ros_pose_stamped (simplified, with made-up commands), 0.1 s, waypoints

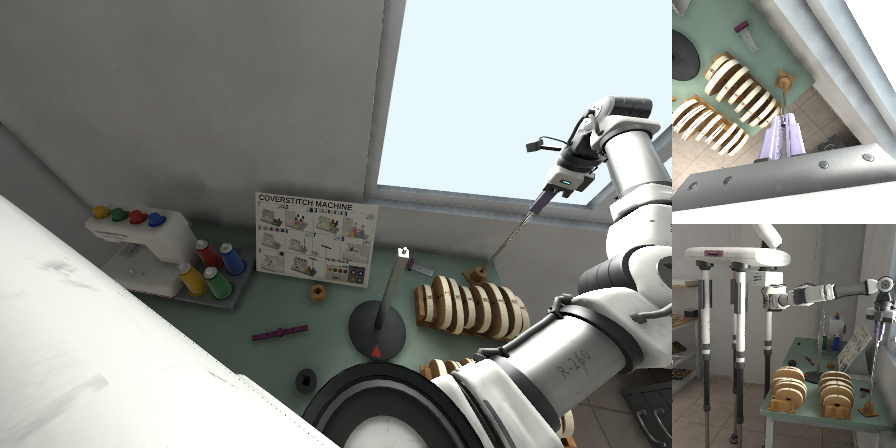R 871 -208 1096, 0 1 -100, 98 -20 -1, 7. Base. Head 29 46. Camera 241 39 1479, 61 33 -72, 48 -88 0
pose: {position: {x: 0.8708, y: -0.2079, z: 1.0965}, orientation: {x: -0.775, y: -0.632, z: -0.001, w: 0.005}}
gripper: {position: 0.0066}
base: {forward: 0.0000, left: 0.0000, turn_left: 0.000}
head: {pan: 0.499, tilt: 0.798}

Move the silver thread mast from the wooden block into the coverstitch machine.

pose: {position: {x: 0.8675, y: -0.2019, z: 1.1063}, orientation: {x: -0.772, y: -0.636, z: -0.005, w: 0.007}}
gripper: {position: 0.0000}
base: {forward: -0.0001, left: 0.0005, turn_left: 0.000}
